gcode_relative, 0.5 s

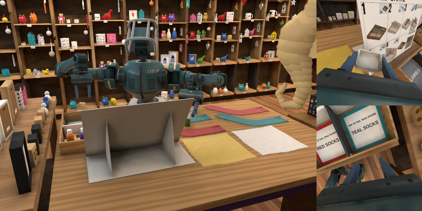R 382 -294 140, 25 7 -97, 26 -97 0, 55. L 658 283 158, 82 -26 -52, -30 -95 0, 64. Base. Camera 1715 268 560, -94 -9 -33, -10 100 -1

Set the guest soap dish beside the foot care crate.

T2 G91 G1 X18.6 Y-55.2 Z0.5 A-0.2 B0.0 C-5.0 S58.9
M100 (base) 5.7 -6.2 5.2
